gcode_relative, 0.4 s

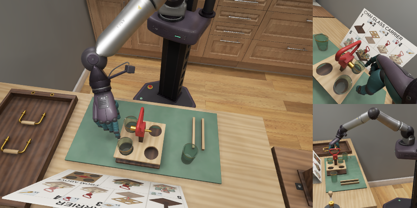R 701 113 150, -6 15 -99, 81 59 4, 45, tips 15 6 124, 15 88 126, 6 44 74, -10 40 66, -21 39 60. Camera 955 375 734, -55 -26 -79, -48 88 5

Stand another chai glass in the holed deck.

G91 G1 X-27.6 Y-36.9 Z-5.7 A-12.4 B-9.2 C3.9 S45.2
